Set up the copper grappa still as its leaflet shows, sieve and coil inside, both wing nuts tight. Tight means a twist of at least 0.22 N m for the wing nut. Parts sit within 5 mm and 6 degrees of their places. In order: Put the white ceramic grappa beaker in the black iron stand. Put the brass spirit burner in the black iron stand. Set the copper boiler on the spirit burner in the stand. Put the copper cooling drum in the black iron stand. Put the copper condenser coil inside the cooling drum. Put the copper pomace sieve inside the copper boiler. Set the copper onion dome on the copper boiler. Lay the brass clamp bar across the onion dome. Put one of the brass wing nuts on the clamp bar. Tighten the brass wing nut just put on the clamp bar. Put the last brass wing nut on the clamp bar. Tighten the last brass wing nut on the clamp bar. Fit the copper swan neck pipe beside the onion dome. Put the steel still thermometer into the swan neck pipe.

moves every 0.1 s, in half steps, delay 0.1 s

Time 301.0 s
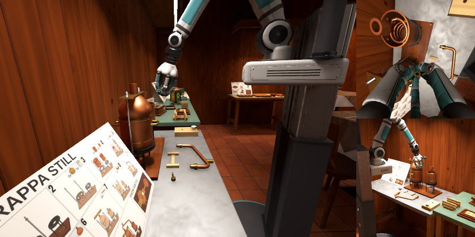C515 R476518458470595506573526436015t500491646i511496647m511515647r489514646l489497647e564384442

R439424469502466474500
R433430469500470470500
R431438469499472469500
R438460476499478475500
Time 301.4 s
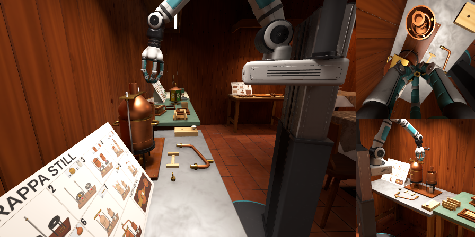C515 R462502450488599502590511457015t500491646i511496647m511515647r489514646l489497647e554389440

R448484483498484485500m484486488r516487489l518504489
R467502492498490493500
R482512499500496497500
R493510502
